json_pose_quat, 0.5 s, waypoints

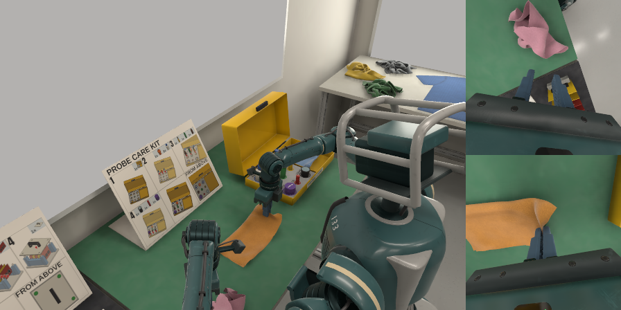R 419 -148 862, 1 0 -100, 3 -100 0, 2. L 323 293 971, 1 0 -100, -76 65 -1, 33. Base. Camera -57 705 1753, 49 -67 -56, -81 -59 0
{"right": {"position": [0.419, -0.148, 0.862], "rotation": [0.002, 1.000, 0.014, 0.007], "gripper": 0.002}, "left": {"position": [0.323, 0.293, 0.971], "rotation": [0.006, -0.418, 0.909, -0.004], "gripper": 0.033}, "base": [0.000, 0.000, 0.000]}

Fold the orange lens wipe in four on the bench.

{"right": {"position": [0.419, -0.145, 0.867], "rotation": [0.004, 1.000, 0.013, 0.006], "gripper": 0.000}, "left": {"position": [0.323, 0.293, 0.972]}}
